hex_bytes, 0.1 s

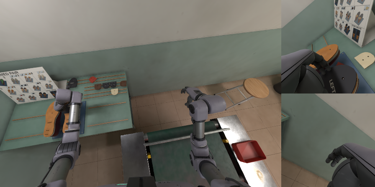R 299 596 224, 0 100 0, -4 0 100, 71, tips 15 4 125, 24 89 125, 5 89 125, -11 40 66, -27 38 59. L -569 712 202, -1 100 0, 97 1 24, 64, tips 14 -6 124, 24 -85 125, 5 -85 125, -11 -40 66, -27 -37 60. Base. Camera 1652, 0 92 39, 100 0 0

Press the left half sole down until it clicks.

800800800800800800441800800800800800800800800800800800800800800800805804827800800800558800800800800800800800800800800800800800800800800800800
